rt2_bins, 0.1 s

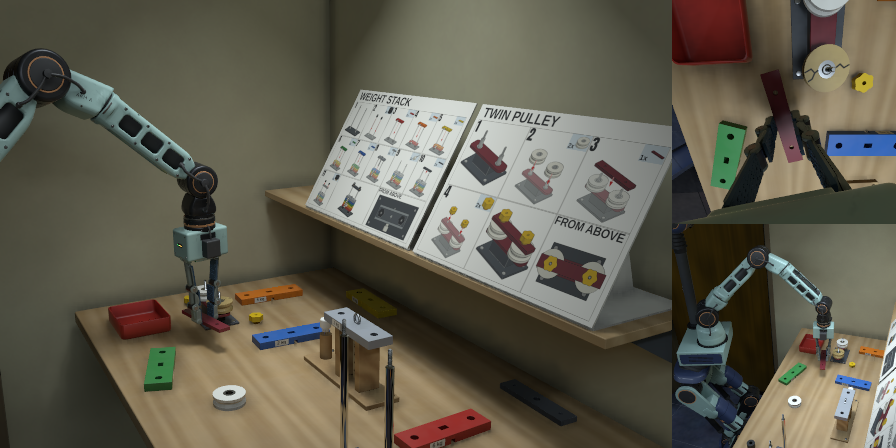R 564 -39 69, 1 0 -100, 99 -12 1, 25. Camera -325 -1220 628, 72 65 -25, 67 -74 0

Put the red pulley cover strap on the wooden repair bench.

0 127 127 117 128 128 130 229
